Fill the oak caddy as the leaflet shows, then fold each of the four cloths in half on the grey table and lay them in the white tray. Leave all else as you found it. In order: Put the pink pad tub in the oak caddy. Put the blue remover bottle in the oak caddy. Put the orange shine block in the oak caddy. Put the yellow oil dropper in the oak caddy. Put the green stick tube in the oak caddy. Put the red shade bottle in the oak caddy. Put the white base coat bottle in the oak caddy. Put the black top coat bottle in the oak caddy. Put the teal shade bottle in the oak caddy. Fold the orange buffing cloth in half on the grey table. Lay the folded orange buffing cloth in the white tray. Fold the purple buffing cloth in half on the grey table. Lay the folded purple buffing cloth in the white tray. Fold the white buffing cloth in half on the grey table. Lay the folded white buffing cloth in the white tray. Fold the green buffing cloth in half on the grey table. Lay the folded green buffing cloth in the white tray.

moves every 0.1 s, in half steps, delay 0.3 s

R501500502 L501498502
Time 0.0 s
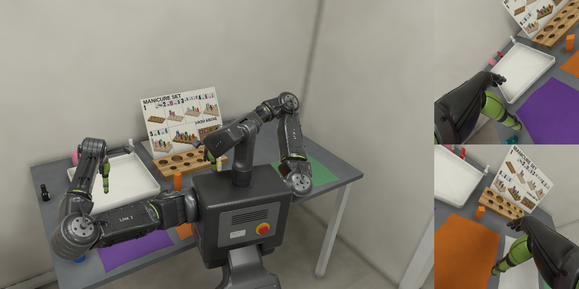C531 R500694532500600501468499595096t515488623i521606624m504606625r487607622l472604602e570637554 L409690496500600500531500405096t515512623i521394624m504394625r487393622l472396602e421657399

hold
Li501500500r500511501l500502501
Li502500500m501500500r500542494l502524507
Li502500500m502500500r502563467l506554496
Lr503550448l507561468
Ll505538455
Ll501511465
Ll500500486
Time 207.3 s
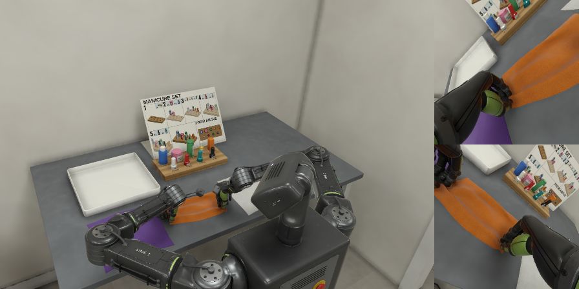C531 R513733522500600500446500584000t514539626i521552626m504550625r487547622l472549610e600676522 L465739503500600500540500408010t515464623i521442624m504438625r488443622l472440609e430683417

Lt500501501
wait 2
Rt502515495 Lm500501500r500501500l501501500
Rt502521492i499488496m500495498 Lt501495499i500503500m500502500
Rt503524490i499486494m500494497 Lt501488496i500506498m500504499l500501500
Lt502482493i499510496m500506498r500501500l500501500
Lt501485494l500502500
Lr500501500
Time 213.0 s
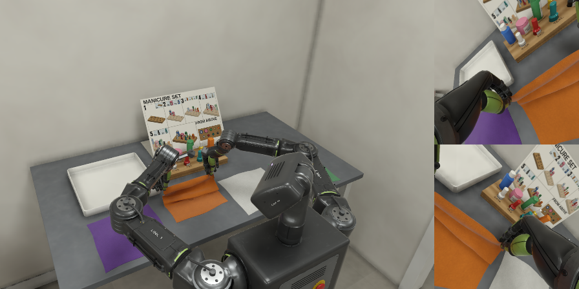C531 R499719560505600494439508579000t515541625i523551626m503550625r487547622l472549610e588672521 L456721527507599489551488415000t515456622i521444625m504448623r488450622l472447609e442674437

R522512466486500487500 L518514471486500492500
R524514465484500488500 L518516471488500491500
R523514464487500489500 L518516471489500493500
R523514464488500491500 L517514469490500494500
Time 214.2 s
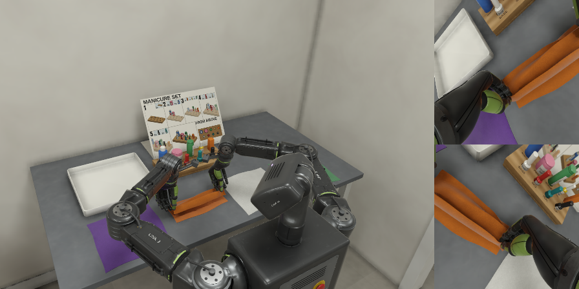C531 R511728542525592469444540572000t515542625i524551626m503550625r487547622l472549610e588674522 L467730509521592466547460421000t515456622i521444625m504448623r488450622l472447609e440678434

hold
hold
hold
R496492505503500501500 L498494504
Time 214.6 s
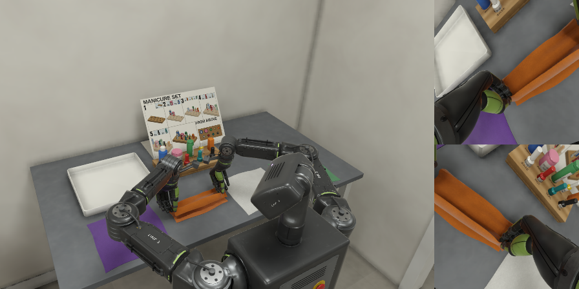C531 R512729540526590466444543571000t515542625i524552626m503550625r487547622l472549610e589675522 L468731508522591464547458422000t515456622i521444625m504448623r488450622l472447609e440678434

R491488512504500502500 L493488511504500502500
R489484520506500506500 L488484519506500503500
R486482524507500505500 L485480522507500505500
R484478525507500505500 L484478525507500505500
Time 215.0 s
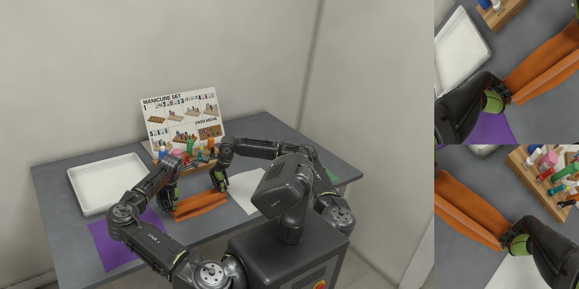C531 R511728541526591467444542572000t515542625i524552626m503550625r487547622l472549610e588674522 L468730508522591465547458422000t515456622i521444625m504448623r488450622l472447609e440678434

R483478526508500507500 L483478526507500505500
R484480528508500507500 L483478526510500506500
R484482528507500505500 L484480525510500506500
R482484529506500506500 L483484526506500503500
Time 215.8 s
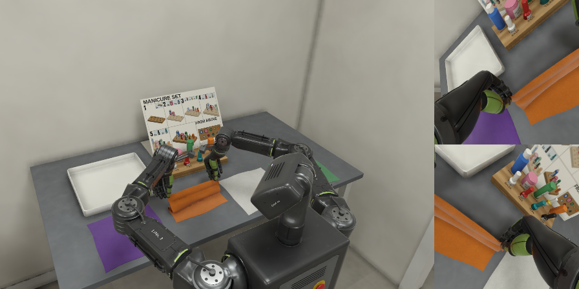C531 R504721554518595476441530575000t515542625i524551626m503550625r487547622l472549610e583673521 L460723521516595475549470418000t515456622i521444625m504448623r488450622l472447609e443675438

R483494526 L484492525e517496518
R493502511500500500500 L493502511500500500500e512496509
R502512496496500498500e489502497 L503512494496500498500
R511518482495500496500 L511520482494500497500
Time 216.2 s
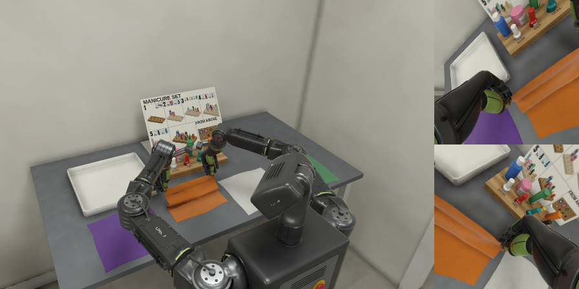C531 R499720561516597479441526576000t515542625i524551626m503550625r487547622l472549610e577673519 L456722527514597478550474417000t515456622i521444625m504448623r488450622l472447609e446675441

R514518476493500495500 L514522476493500495500
R519522473492500493500 L515524473492500493500
R519522473492500493500 L516524475490500494500
R517522474492500493500 L514524476491500496500
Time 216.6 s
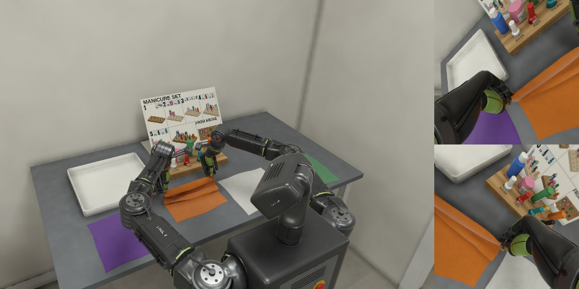C531 R500723559518595477441530575000t515542625i524551626m503550625r487547622l472549610e575674519 L457725526515596475549470418000t515456622i521444625m504448623r488450622l472447609e447675442

R516520472492500493500 L516522475491500496500
R518516471492500493500 L516520472492500493500
R520512470492500493500 L518514471492500493500
R520508467494500494500 L517508469493500495500
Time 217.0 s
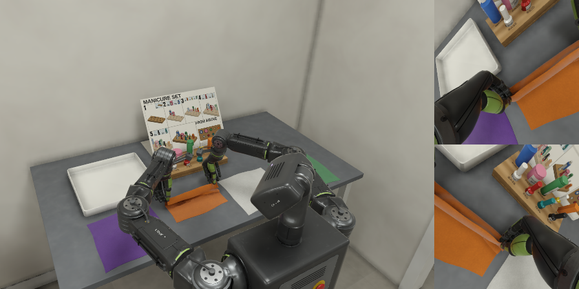C531 R504728554523593471443537573000t515542625i524551626m503550625r487547622l472549610e577676520 L460730521519593468548463420000t515456622i521444625m504448623r488450622l472447609e446678441

R520504467495500496500 L519506468494500497500
R518504471496500498500 L518506471
R514508476 L515508478
R510510485501500502500e511496503 L508510486501500502500
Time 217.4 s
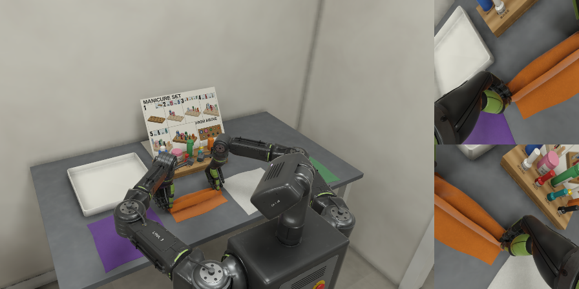C531 R507731548527590466444543571000t515542625i524552626m503550625r487547622l472549610e581677521 L463733515522590463546457423000t515456622i521444625m504448623r488450622l472447609e444680439

R503510494505500504500e508496502 L504510495504500502500
Re507502500 L502504499
hold
hold
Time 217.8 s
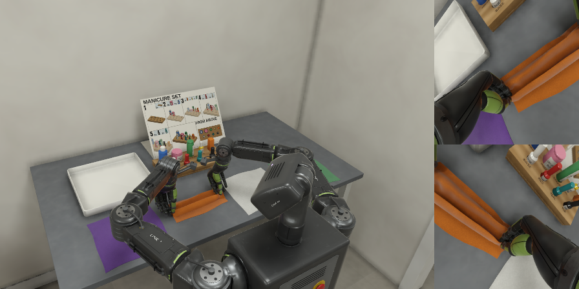C531 R510733543527590465444544571000t515542625i524551626m503550625r487547622l472549610e585677521 L466736511522590463547457423000t515456622i521444625m504448623r488450622l472447609e441681437

hold
R502496496499500498500 L502496496
R504492495498500497500 L503492494497500499500
R506490490496500498500 L504490491496500498500
R508490486496500498500 L506492487496500498500
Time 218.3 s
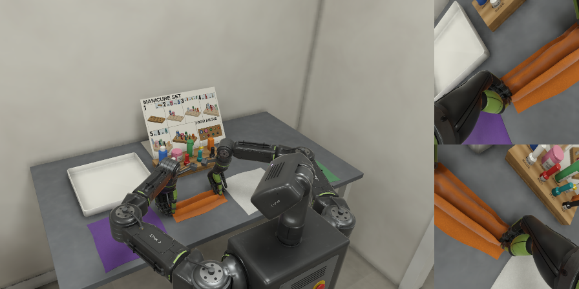C531 R510734544526591466444542571000t515542625i524551626m503550625r487547622l472549610e586677522 L466736511522590464547457422000t515456622i521444625m504448623r488450622l472447609e441681436

R512494484 L509494483
R512496484 L511496482
R512496484 L509498483
R512498484 L508500486
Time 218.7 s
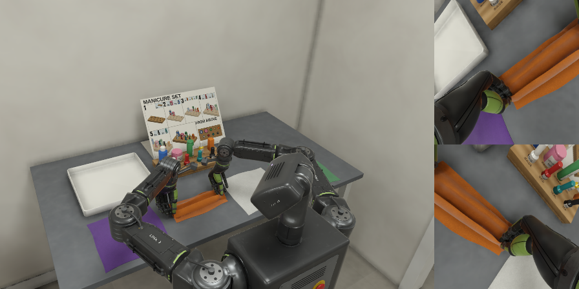C531 R511732541528589464445545570000t515542625i524551626m503550625r487547622l472549610e586677522 L468735509523589461546455424000t515456622i521444625m504448623r488450622l472447609e441681436

R508502486503500501500 L507504489503500501500
R506506490504500502500 L505506493504500502500
R504506495504500502500 L501506495504500502500
R502506499 L501504497
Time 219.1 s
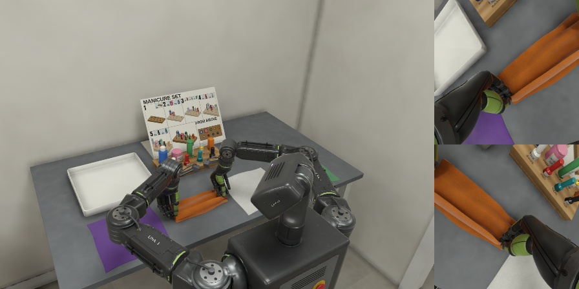C531 R514733538528589464445545570000t515542625i524551626m503550625r487547622l472549610e589677522 L469735506523589462546455423000t515456622i521444625m504448623r488450622l472447609e440681434

R499502498501500502500
hold
hold
R502496499503500501500i496487495m501495497 L501498497503500501500r500499500
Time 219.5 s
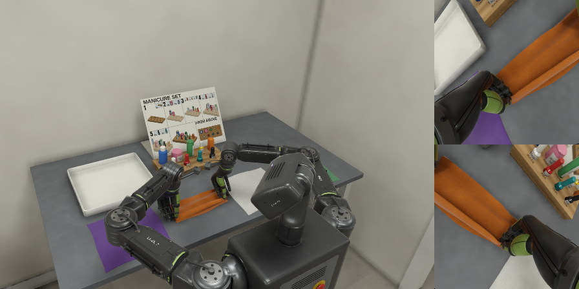C531 R514734538526590466445543571000t515542625i524551626m503550625r487547622l472549610e591677522 L470736505522590464547457422000t515456622i521444625m504448623r488450622l472447609e439682433

R502496499504500502500t501507497i498499500m501506501r499511502l497510502 L501496497505500504500t502498499i500503498m500494501r499492501l498493501e497492495
R502494496507500505500t501480501i500522502m500523502r497530503l497528503 L501494497507500505500t501518502i500486500m500480502r499479501l498483502e495488491
R502492496509500508500t501462500i500538500m500539500r498541500l500540499 L501490497510500506500t500531503i500481501m500476502r500470500l499474501
R503490498512500509500t501461500i499536499m500532499r501528498l504529497 L502488496514500508500t500531502i500477500r501477499l501479500
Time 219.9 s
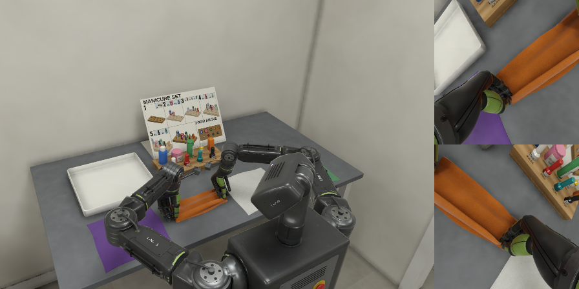C531 R514734538526591467444542572000t514542625i523552626m503550625r487547622l472549610e592677522 L470737505522591464547458422000t515456622i521444625m504448623r488450622l472447609e439682433

R502486496513500511500i498527496m501521498r503512498l503517496e525486499 L502484496515500510500t500518501i500485500m500487500
R501486497516500512500t500491499i498517496m501513498r502507498l502508497 L501484497515500510500t500507500r500496499l502493498
R500480500516500512500m500505499 L502480499515500510500
R498482501509500508500i500500501m500501500 L500482500513500506500r500499500
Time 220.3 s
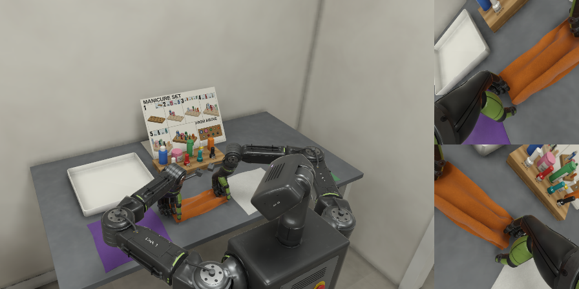C531 R514732538520595475442532575065t515506625i521585627m504587626r486587623l471589609e595677522 L470735505517595473549468419047t515485625i521423626m504423626r487420622l471421611e437680430

R498484504506498506500i501496502m500498501 L499484505509502504500
R493484508507498505500 L494484513507502505500l500499500
R491482512508498507500i501497500m500499500 L492482518508502507500
R488484516508498507500i500499500 L491484521510504506500
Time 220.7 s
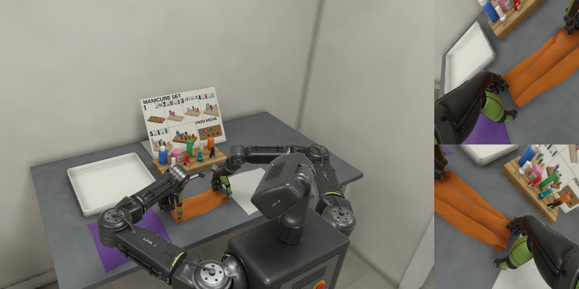C531 R514729538513598483440521577079t515501625i520596625m504594625r487592621l472594607e600675522 L469731506511598483550479416056t515489625i521418626m504417626r487417622l472416609e435678428

R489488520508498507500 L491488524510504506500
R487492521508498507500 L487492526510502506500
R485496522508498507500 L488494528509504504500
R483498523508498507500 L488496528507504505500
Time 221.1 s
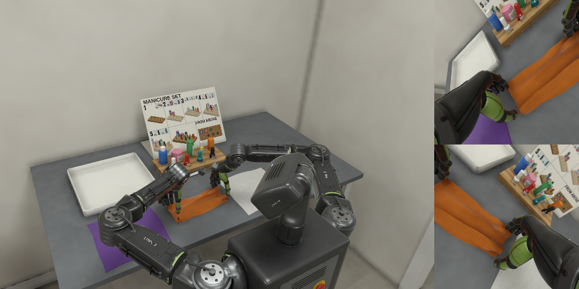C531 R511726542509599489438514577076t515501625i521592625m504593625r487593621l472595607e600674522 L467729511507599489549487414056t515489625i521418626m504417625r487417622l472415609e436677428

R485500522507500508500 L487500526507504505500
R487502521506500506500 L488502523506504503500
R489502518506498503500 L490500519505502501500
R491500512506498503500 L493498516505502501500
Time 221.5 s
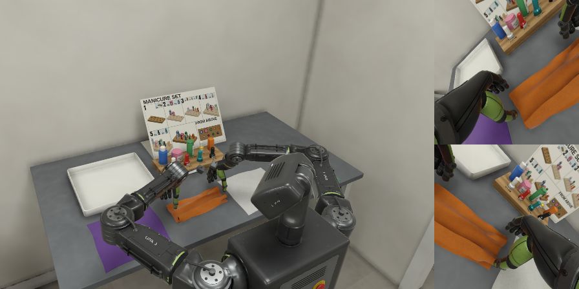C531 R508726548504600495436506577076t515501625i521593625m504593625r487593621l472595607e599675522 L464728517503600495547494412056t515489625i521418626m504417625r487417622l472415609e437677430

R495498507 L494500510504502502500
R498498504
L500498500
hold
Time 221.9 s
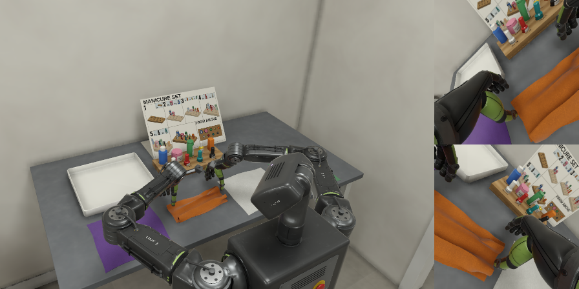C531 R505727551502600499436502576076t515501625i521593625m504593625r487593621l472595607e598676522 L462728521501600498545497411056t515489625i521418626m504417625r487417622l472415609e438679431

hold
R498498504501502502500t500505500i500494500m500494500r500493500l500497501 L502500499500498500500
R494500510501504502500t500511500i500488500m500488500r500487500l500491502 L504504500500496500500
R495500507t500511500i500489500m500488500r500487500l500486502 L504506500
R498500501t500511500i500489500m500488500r500488500l500486501 L502504499
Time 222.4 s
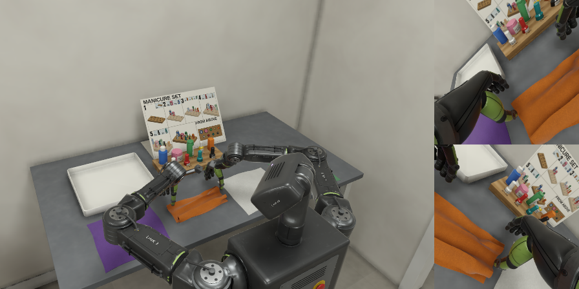C531 R505727552501600499436501577076t515501625i521592625m504593625r487592621l472594607e597677522 L462729522501600499545498411056t515489625i521418626m504417625r487417622l472415609e438679432

R499500498t500510500i500488500m500488500r500488500l500488500 L501504497
R501502497t500509500i500488500m500488500r500490500l500490500 L501504497
R501504497t500510500i500494500m500495500r500495500l500496500 L501506497
Rt500503500i500496500m500496500r500498500l500497500 L500506500
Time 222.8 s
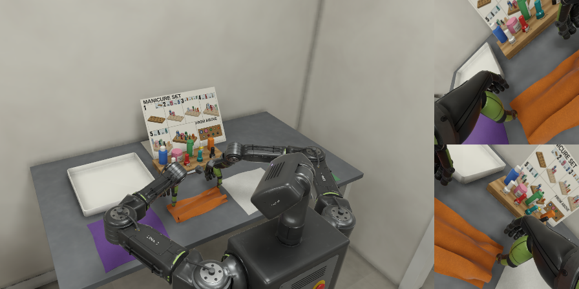C531 R504727554500600499437501578048t515515625i521578626m504577625r487576621l472578609e596677522 L463730523501600498547498412056t515489625i521418626m504417625r487417622l472415609e438679432

R501502497t500504500 L502506499
R501504497t500502499i500497499 L501506497
R502508499t500509498i500495499m500497499l500499500 L501508497
R502508499t500502500i501500500m499500500 L499510498
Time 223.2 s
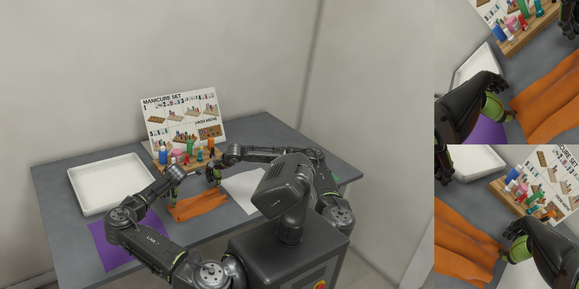C531 R504728554500600500437501578030t515523625i521568626m504568625r487569621l472571609e596678522 L462732523501600498547498412056t515489625i521418626m504417625r487417622l472415609e438680432

R500510500i500502500m500501500e497496499 L502510499
R501514497t500497501e496500500 L502510499
R501514497i500501500 L501510497
R501516497 L499510498
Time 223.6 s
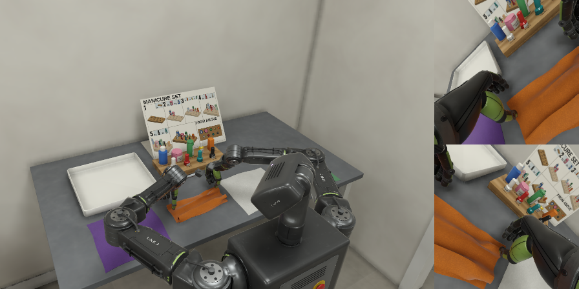C531 R504730554500600499437501578022t515528624i521565625m504566625r487568621l472570609e596678522 L462734523501600498547498412056t515489625i521418626m504417625r487417622l472415609e438682432

R502514499 L501512497
R501512497 L502508499
R501508497 L502504499
R501504497 L499502498
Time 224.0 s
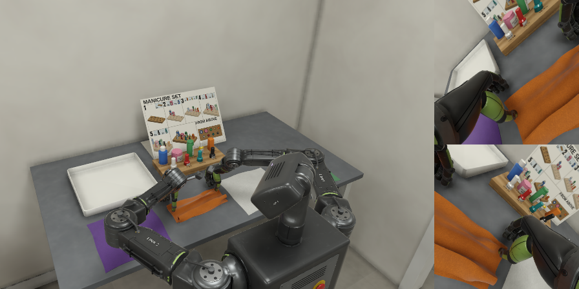C531 R504734554500600500437501578026t515527624i521567625m504568625r487568621l472570609e596679523 L462737523501600498547498412056t515489625i521418626m504417625r487417622l472415609e438683432

hold
hold
R500500500
hold
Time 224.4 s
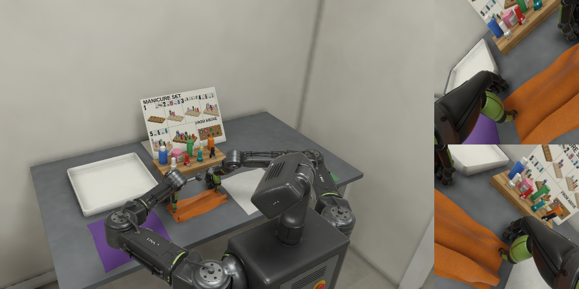C531 R504736553500600500437501578026t515527624i521567625m504568625r487568621l472570609e596680523 L463738523501600498547498412056t515489625i521418626m504417625r487417622l472415609e438684432

L502498499
Rt500505500i500496500m500496500r500496500l500495500 Lt500496500i500504500m500505500r500505500l500505500
Rr500495500 Lt500489500i500511500m500512500r500512500l500512500
Rt500505500i500496500m500495500r500495500l500494500 Lt500489500i500512500m500512500r500512500l500512500
Rt500505500i500496500m500495500r500495500l500494500 Lt500489500i500513500m500513500r500512500l500512500
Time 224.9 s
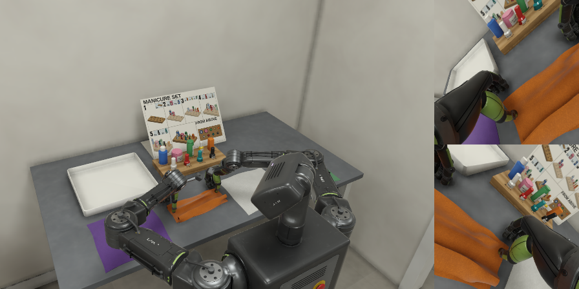C531 R504736554500600499437501578026t515526624i521567625m504567625r487568621l472570609e596680523 L463738523501600498547498412056t515489625i521418626m504417626r487417622l472415609e438684432

Rt500505500i500496500m500495500r500495500l500494500 Lt500489500i500506500m500506500r500506500l500505500
Rt500505500i500496500m500495500r500495500l501494500 Lt500495500i500506500m500506500r500506500l500505500
Rt500505500i500496500m500495500r500495500l501494500 Lt500494499
Rt500506500i500496500m500495500r500495500l500494500 Lt501495498i500504499m500502499r500507500l500508500
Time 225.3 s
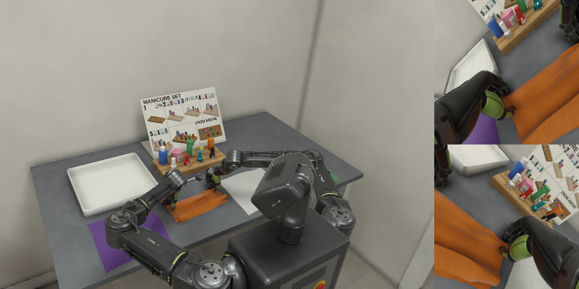C531 R504736553500600499437501578015t515531625i521562625m504561625r487561621l472562610e596680523 L463738522501600498547498412031t515478625i521433626m504433626r487432622l472430609e438684432

Rt500506500i500496500m500495500r500495500l500494500 Lt501489497i500506498m500503499r500507500l500507500
Rt500507499i500495500m500494500r501495500l500494500 Lt501487497i500507498m500504499
Rt500503499i500495500m500494500r501495500 Lt501489497i500506498l501502500
Ri500494500m500493499r500495500 Li500503499l501502500
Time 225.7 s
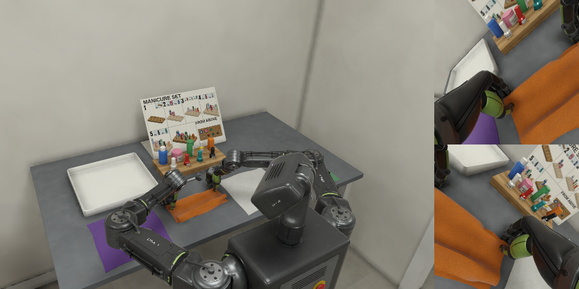C531 R504735554500600500437501578007t515535625i521558625m504556626r487556622l472555610e596680523 L463738523501600498547498412020t515472624i521437626m504436625r487437622l472435609e438684432

Ri500493499m500494499r500496500 Lt500500501r500502500
Rt500505499m500498499 Lt499504502i500499501l500502500
Rt501512497i499495498m500496498 Lt499505502
Rt501519494i498492497m500495497 Li500499501r500502500l500502500
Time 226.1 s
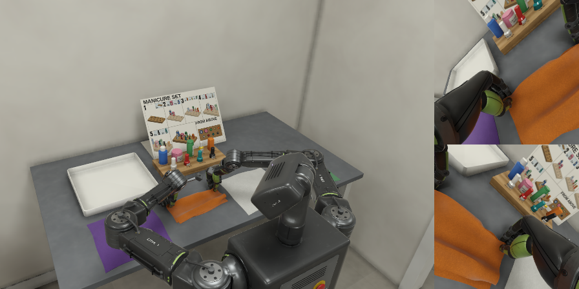C531 R504735554500600500437500578002t515535625i522553626m504551627r487549622l472549610e596680523 L463738523501600498547498412002t516459621i521444623m504440624r488443622l473441609e438684432

Rt502523492i498489496m501493497 Lt500503501
Lm500500501
Rm501494497 Lt500502501
Rt502522492 Ll500501500
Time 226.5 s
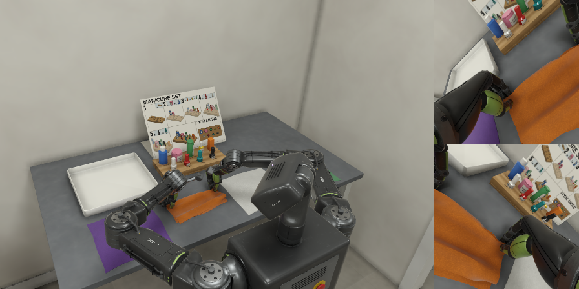C531 R504735554500600500437500578001t515535625i521552626m504550626r488547622l472549610e596680523 L463738523501600498547498412007t515464623i521442624m504440624r487445622l473442609e438684432

R502504499 Lm500501500r500501500
hold
Li500500501l500501500
hold
hold
Rm500494497 Li500501500m500501500r500501500l500501500
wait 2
R502502499t502524491i499488495 Lt500498500i500502500m500501500
Rt502525491m500493497 Lt501492498i500505498m500503499
Ri499487495 Lt501485495i500508497m500505498r500501500l500501500
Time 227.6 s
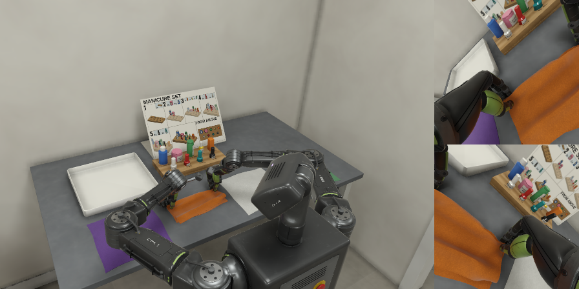C531 R504735553500600500437500578000t515536625i521552626m504550626r488547622l472549610e596680523 L463738523501600498547498412008t515466624i521443625m504442625r488447622l472446609e438684433

Rm501493496 Lt502482493i499510496m500506498
Lr500501500
Rt503525490 Lr500501500l500501500
R502500499m501492496 Lt502486494
R502496499 L499494498t502485494r500501500
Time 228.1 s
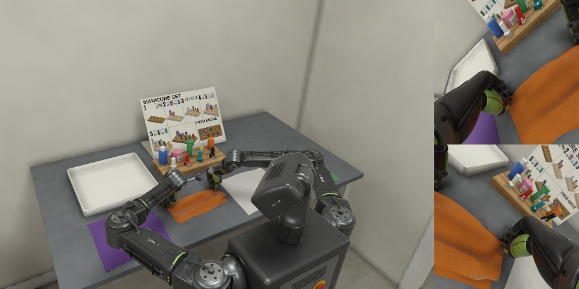C531 R504735553500600500437501578000t515537625i521552626m503550626r488547622l472549610e596680523 L463738523501600498547498412000t515459623i521446625m504447624r488448622l472446609e438684432

R502492499 L499488498
R502488499 L501484497l500501500
R502478496e500498500 L504478495i500510496m500502499r500501500e499484498
R504470491500502500500e502486499 L505470493
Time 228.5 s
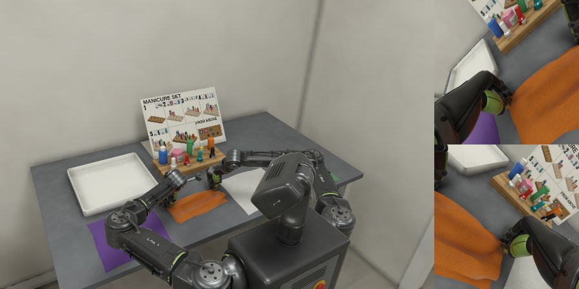C531 R504735553500600499437501578000t515537625i521552626m504550626r488547622l472549610e596680523 L462738523501600498547498412000t515459622i520446625m504447624r488449622l472447609e438684432

R506458487e508474498 L506458490503502501500
R508448486 L505448488
R508446486500502500500 L506444487
R506446487 L506444490500502500500
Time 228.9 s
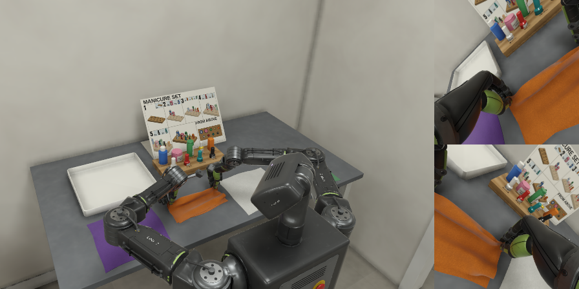C531 R505730552500600499438501578000t515537625i521552626m504549626r488547622l472549610e597678522 L463733522501600499547499412000t515458622i521446625m504447624r488450622l472448609e438681432

R505446488500502500500 L504444491
R503444489 L502442492500502500500
R503442489502502499500 L500444493
R500444488 L496444493500502500500e501470495
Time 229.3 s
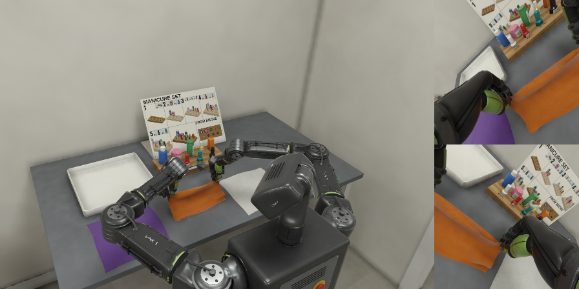C531 R506720550500600500438500579000t515538625i521552626m504549626r488547622l472549610e598673522 L464723520500600500546500411000t515458622i521446625m504447624r488450622l472448609e437676430

R489448485500502500500 L488448491
R479454484 L479452487
R468462481500502500500 L467462482500502500500
R459470477 L458470480
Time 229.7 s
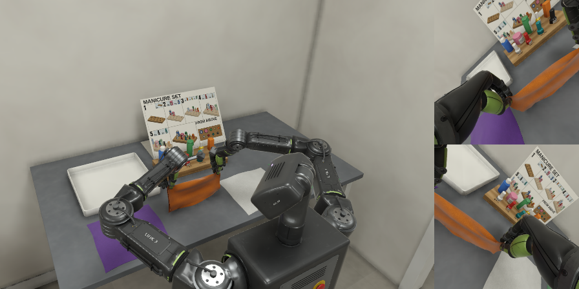C531 R506707548500600500439500580000t515538625i521552626m504549626r488547622l472549610e598668521 L463709519500600500544500410000t515458622i521446625m504447624r488450622l472448609e437670429

R455476478e451480491 L453476479
R455478478e455480489 L453478479
R458480480501502502500 L458480480500502500500
R465484483 L465484483
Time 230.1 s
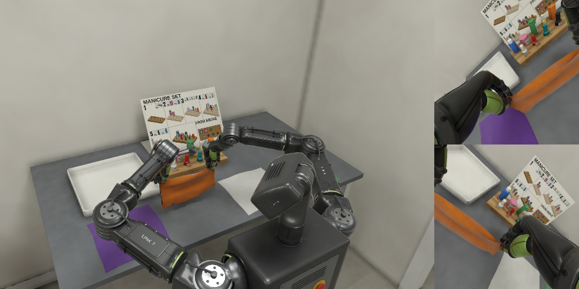C531 R499700543500600500440500580000t515538625i521552626m504549626r488547622l472549610e592664520 L456702515500600500543500410000t515458622i521446625m504447624r488450622l472448609e435667424

R476488486 L474488487
R485490490 L483490491
R493494495
hold
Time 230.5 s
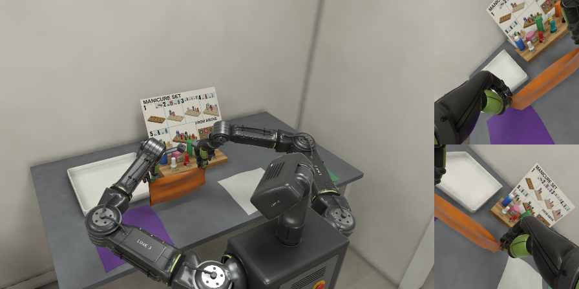C531 R490697540500600500441500581000t515538625i521552626m504549626r488547622l472549610e583660518 L447699512500600500542500409000t515458622i521446625m504447624r488450622l472448609e432667419

L502498499
hold
hold
hold
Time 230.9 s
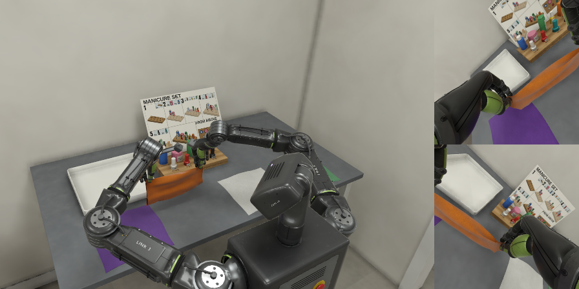C531 R488696539500600500441500581000t515538625i521552626m504549626r488547622l472549610e580660517 L445698511500600500542500409000t515458622i521446625m504447624r488450622l472448609e432667417

hold
R504496500
hold
hold
